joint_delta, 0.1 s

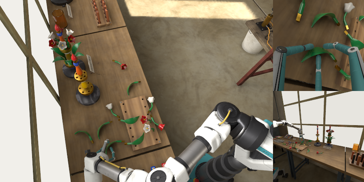R joints 97 5 122 81 27 55 -20, 355 -627 25, -59 -31 -75, -73 60 33, 30, tips 0 -22 200, 19 10 200, -18 11 199. Torso joints 401. Base. Camera 535 -295 1289, -40 -29 -87, -60 80 1

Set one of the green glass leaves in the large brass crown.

R501500501500499500501491t500505500i495498500m503498501 B500500500
